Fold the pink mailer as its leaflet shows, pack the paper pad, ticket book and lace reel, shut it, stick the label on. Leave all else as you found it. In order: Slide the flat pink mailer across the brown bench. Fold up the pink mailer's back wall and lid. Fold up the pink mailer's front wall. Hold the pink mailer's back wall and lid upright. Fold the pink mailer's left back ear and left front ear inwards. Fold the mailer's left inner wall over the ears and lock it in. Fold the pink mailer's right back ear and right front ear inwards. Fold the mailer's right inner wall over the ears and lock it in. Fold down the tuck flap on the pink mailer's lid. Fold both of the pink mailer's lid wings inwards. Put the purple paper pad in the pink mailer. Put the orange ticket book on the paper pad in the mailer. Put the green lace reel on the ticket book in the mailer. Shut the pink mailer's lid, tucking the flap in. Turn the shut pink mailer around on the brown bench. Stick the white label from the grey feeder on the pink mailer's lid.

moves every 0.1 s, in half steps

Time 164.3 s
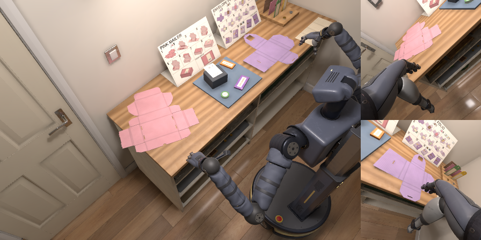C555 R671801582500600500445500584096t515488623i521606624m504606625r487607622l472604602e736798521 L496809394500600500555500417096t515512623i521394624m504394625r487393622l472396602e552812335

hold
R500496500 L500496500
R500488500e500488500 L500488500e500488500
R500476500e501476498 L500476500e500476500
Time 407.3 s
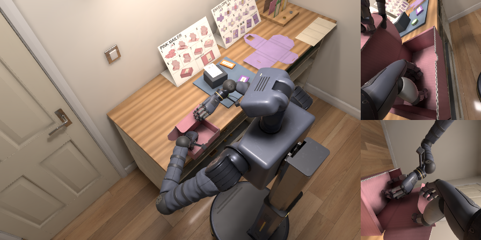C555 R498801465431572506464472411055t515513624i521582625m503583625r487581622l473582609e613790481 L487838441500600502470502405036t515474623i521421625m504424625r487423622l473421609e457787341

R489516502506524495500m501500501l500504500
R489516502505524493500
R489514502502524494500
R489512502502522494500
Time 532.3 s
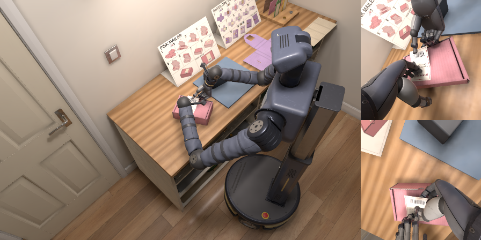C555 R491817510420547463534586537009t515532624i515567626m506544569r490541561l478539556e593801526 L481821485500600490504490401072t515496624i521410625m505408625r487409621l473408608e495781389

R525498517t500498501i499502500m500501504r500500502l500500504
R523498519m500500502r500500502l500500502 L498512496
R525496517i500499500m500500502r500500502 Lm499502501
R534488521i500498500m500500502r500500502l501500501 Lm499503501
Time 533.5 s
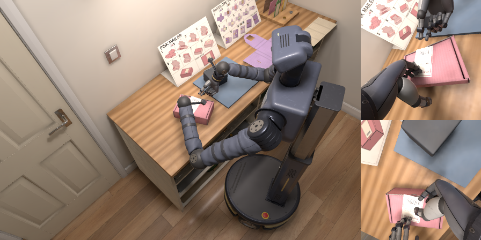C555 R501814516420548463534586537009t515530625i515564626m507544575r490541566l479539559e603800530 L481821486500600490503490401072t515496624i521410625m504409625r487409621l473408608e495781389

R496502502
Lm499506501
hold
Lm499506502
hold
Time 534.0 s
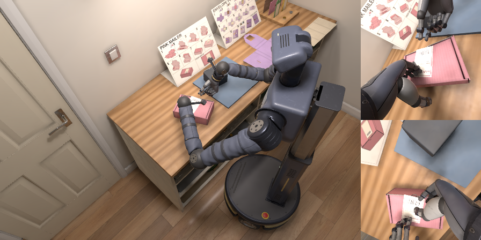C555 R501814516420548463534586537009t515530625i515564626m507544575r490541566l479539559e603800530 L481821486500600490504490401071t515496624i521410625m503410626r487409621l473408608e495781389

R495502504504494498500t500497500i500502500 L499510494m500505501
R486506512512482494500 L500508497
R479506520516474491500 L498506499494496498500
R478506521519472491500 L498506496496492499500
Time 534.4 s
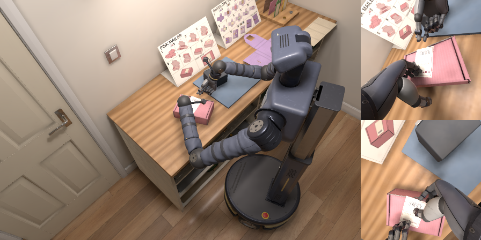C555 R498815519428554457532581549013t515527625i515565626m507544575r490541566l479539559e599798533 L481821486500599489505489401070t515496624i521410625m504412626r487409621l473408608e495781390

R475512519519476491500e467476526 L499506492496490499500m500503500
R469520517515480493500 L500506490497490498500
R461530514509486494500 L499506492498490499500m500501500
R455538508 L497506491498490499500
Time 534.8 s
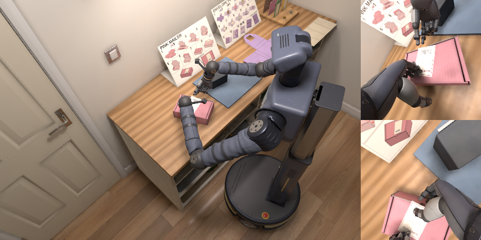C555 R491821522437562453529574560013t515527625i515566626m507544575r490541566l479539559e592794536 L481821485501599489512489401070t515496624i521410625m504412626r487409621l473408608e495782389

R465532505 L497506491497490498500m500499500
R484516501 L497504491496490499500
R497504500502500501500 L497504491497490500500
R500500500 L499504492497490500500m500499500
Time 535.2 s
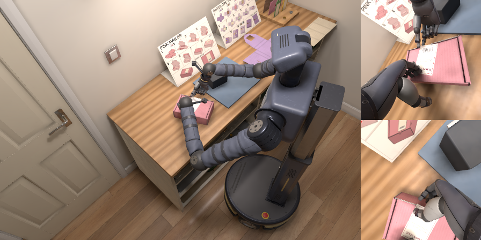C555 R488824522437562453528574561013t515527625i515566626m507544575r490541566l479539559e589794535 L481821484502599489519489402071t515496624i521409625m504411625r487409621l473408608e496782388

L500504493498492499500
L499506494
Lm499500501
hold
Li499501500
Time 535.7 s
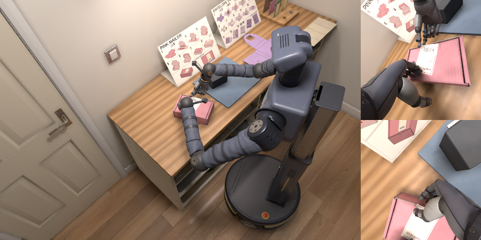C555 R488824522437562453528574561013t515527625i515566626m507544575r490541566l479539559e589794535 L481821483502599489521489403072t515496624i521409625m504410625r487409621l473408608e496783387

R498500496 Li500501500
R495500489
R493498485
R493498483 Lm499499500
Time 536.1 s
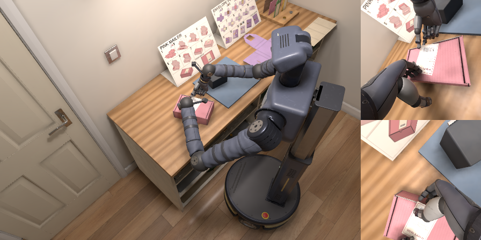C555 R487823520437562454528574561013t515527625i515566626m507544575r490541566l479539559e588795534 L481821483502599489521489403071t515496624i521410625m504410625r487409621l473408608e496783387

R495496487
R497492493
R497490498 Li500499500
R498488499i500498499
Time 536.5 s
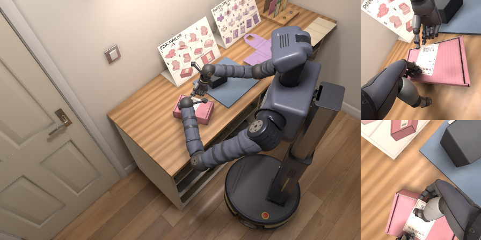C555 R487822519437562454528574561014t515527625i515568626m507544575r490541566l479539559e587795533 L481821483502599489521489403071t515496624i521410625m504410625r487409621l473408608e496783387

R498488499
R498486499
R499486494i500498499
R500488490 Lm500498501
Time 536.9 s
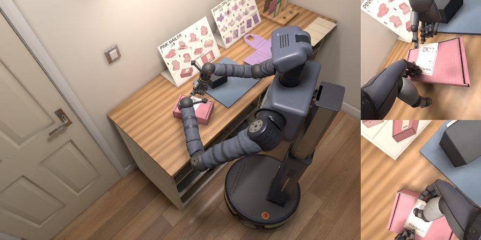C555 R487819518437562454528574561015t515527625i515569626m507544575r490541566l479539559e586794534 L481821483502599489521489403071t515496624i521410625m504411625r487409621l473408608e496783387

R501492488
R504496488i500495499
R504498488
R504500491i500500501 Lm500497500
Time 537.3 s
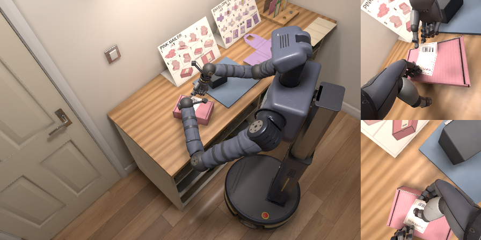C555 R488818516437562453528574561013t515527625i515565625m507544575r490541566l479539559e586794533 L481821483502599489521489403071t515496624i521409625m504410625r487409621l473408608e496783387

R503500495
hold
hold
Li500501500m501497501
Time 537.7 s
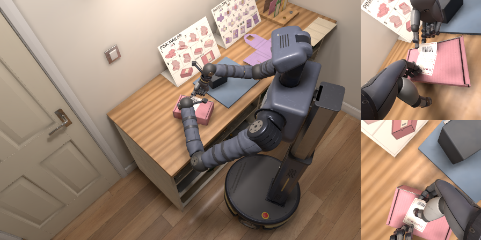C555 R488818515437562453528574561013t515527625i515566626m507544575r490541566l479539559e586795533 L481821483502599489521489403071t515496624i521409625m504410625r487409621l473408608e496783387

R500500500
R501502498t500506500i500494500 Lm501496501
R505504496
R508506496t500506500i501493500
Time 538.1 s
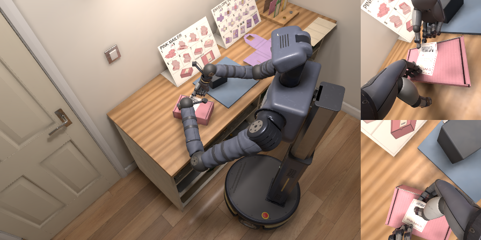C555 R489818515437562454528574561006t515532625i515561626m507544575r490541566l479539559e587795533 L481821483502599489521489403071t515496624i521410625m504410625r487409621l473408608e496783387

R507506497t500506500i501493500
R505504496t500506500i501493500 Lm500496500
R505504496t500506499i501493499
R505504496t500506499i501494499 L498502499498506499500
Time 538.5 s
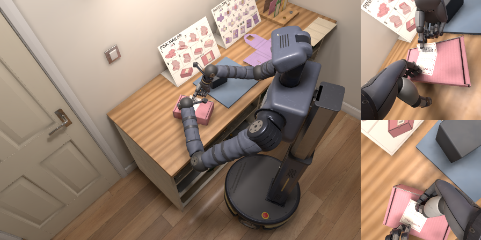C555 R490819514437562454528574561000t515539624i517553626m507544575r490541566l479539559e588796532 L481821483502599489521489403071t515496624i521410625m504410625r487409621l473408608e496783387

R504502498t500505500 L494494501498514499500m500496501
R504502498t500503499i500496499 L492488501498520499500i500499500
R504504498t501510496i502488495m500500497r500500498l500500498 L491482503498524499500m500501500
R502502497t502518492i504481491r500500497 L481484509500520500500m500503499
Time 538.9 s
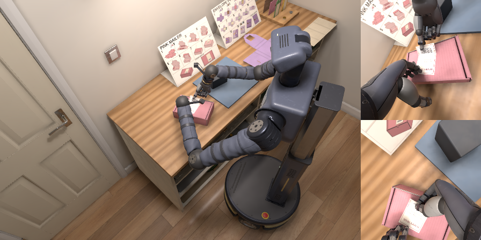C555 R491820514437562454528574561000t516540624i517551625m507544573r490541565l479539558e589796532 L479818483501599488506488401073t515496624i521409625m504407626r487409621l473408608e494780388

Rt502520491i504480490m500500497r500500497l501500497e501496506 L467492523
Rt502520491i504480491m500500497r500500497 L457498533
Rm500500497r500500497l501501498 L455500537m500501500
Rm500500497r500500497l500500498 L465504529
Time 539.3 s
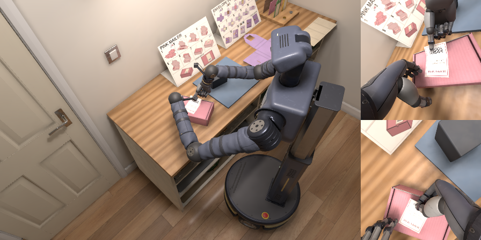C555 R491820514437562453528574561000t516541624i517550625m507544569r490541561l479540556e589796533 L470818490501599488504488401072t515496624i521409625m504409625r487409621l473408608e492777396

Rm500500497r500500497l500500498 L481512516i500501500
L494518505
Rm500500497r500501497l500501498 L499518502
L502512501
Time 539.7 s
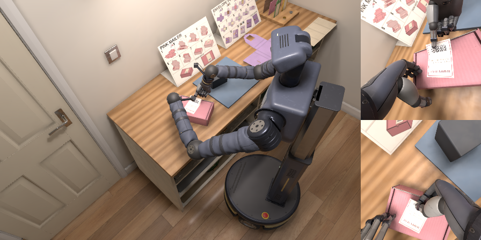C555 R491820513437562454528574561000t516541624i517550625m507544566r490541558l479540553e589796533 L468821492500599488504488401071t515496624i521410625m504410625r487409621l473408608e493777399

Rm500500497l500501498
hold
Rm500501498r500501499l500501499 Li500499500m500499501
L501504498
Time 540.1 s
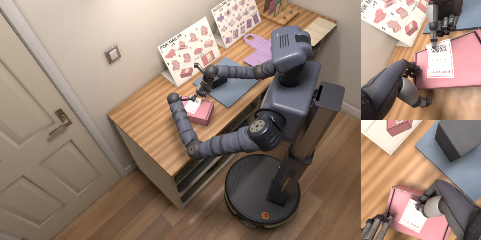C555 R491820513437562454528574561000t516541624i517550625m507545563r490542556l478541551e589796533 L468821492500599489504489401071t515496624i521410625m504411625r487409621l473408608e493777399

Lm500498501
hold
R503500500
hold
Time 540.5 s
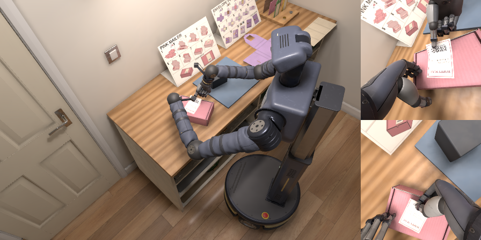C555 R491820514437562454528574561000t516541624i517550625m507545563r490542556l478542551e589796533 L468821492500599489504489401071t515496624i521410625m504411625r487409621l473408608e493777399

Lm500497501
hold
hold
R500492497
R496484495 Lm499496500
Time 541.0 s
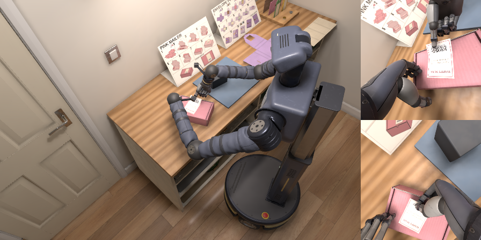C555 R491819513437562454528574561000t516541624i517551625m507545563r490542556l478542551e589796533 L468821492500599489504489401071t515496624i521410625m504411625r487409621l473408608e493777399

R496480492
R494480491
R492482490
R492484490
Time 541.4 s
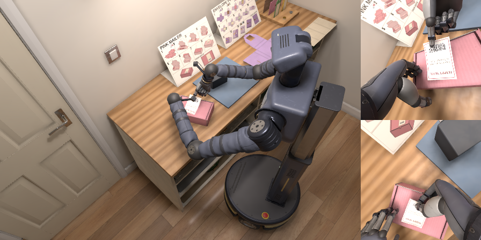C555 R490815511437562454528574561000t515541624i517550625m507545563r490542556l478542551e586795532 L468821492500599489504489401071t515496624i521410625m504410625r487409621l473408608e493777399

R493486493 Lm500496501
R495488497
R497490498
R497490498
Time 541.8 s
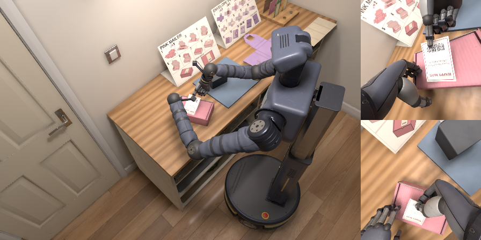C555 R489812510437562454528574561000t515541624i517550625m507545563r490542556l478542551e584794532 L468821492500599489504489401071t515496624i521410625m504410625r487409621l473408608e493777399

R497494498
R498498499
hold
hold
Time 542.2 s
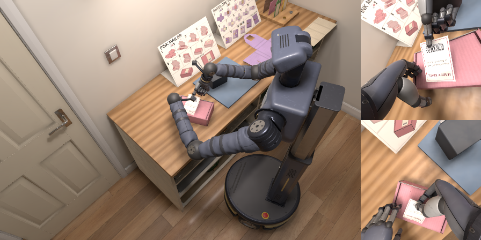C555 R489811510437562454528574561000t515541624i517550625m507545563r490542556l478542551e584794532 L468821492500599489504489401071t515496624i521410625m504410625r487409621l473408608e493777399

R491500503498494496500
R482498505496490492500
R478496504495488489500
R479498502495488489500 Lm500495501
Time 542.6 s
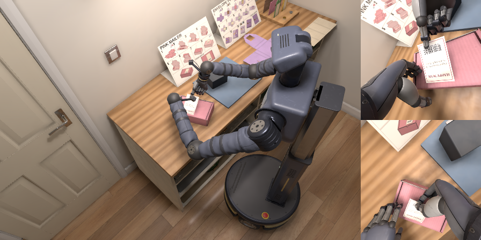C555 R486811510443564448528574561000t515541624i517550625m507545563r490542556l478542551e579792532 L468821492500599489504489401071t515496624i521410625m504410625r487409621l473408608e493777399

R486504502497492493500
R495510504
R501518506
R504522508
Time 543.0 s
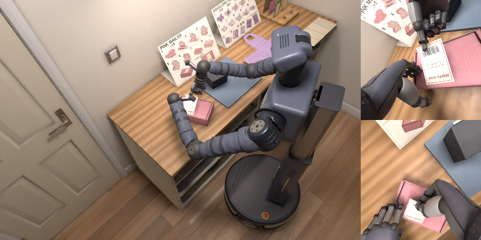C555 R485813510447565446528574561000t515541624i517550625m507545563r490542556l478542551e577791532 L468821492500599489504489401072t515496624i521410625m504410626r487409621l473408608e493777399

R503526509t501519492i504480490r499501499
R501528508
R501526506 Lm500495500
R500520503
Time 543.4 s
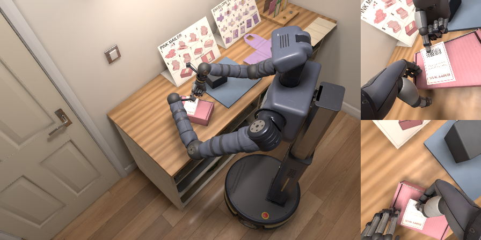C555 R486818512447565446528574561000t515541624i517550625m507545563r490543556l478542551e580793532 L468821492500599489504489401072t515496624i521410625m504410625r487409621l473408608e493777399

R500510503
hold
hold
hold
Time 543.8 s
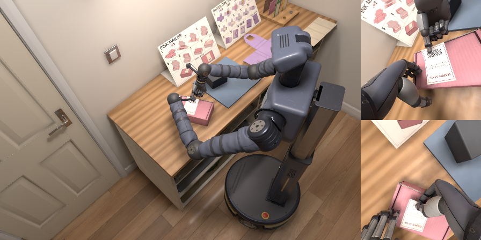C555 R486819512447565446528574561000t515541624i517550625m507545563r490543556l478542551e580793532 L468821492500599489504489401072t515496624i521410625m504410625r487409621l473408608e493777399

R497502500500502500500 L501490498
R497502500500504500500 L507476493m499495501
R500502500500506500500 L532476486m500501500
R501500498 L559492475m500504500
